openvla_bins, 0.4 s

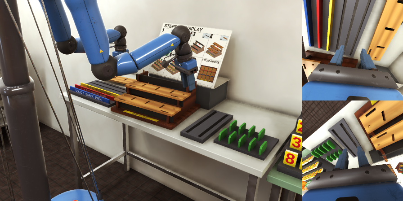R 160 -64 1243, 21 85 49, -51 -34 79, 30. L -172 -170 1699, 0 92 38, 53 -32 78, 50. Base. Camera 636, 0 -92 -39

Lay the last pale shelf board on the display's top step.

128 128 128 128 128 128 81 129 128 201 128 127 128 255 128 128 128
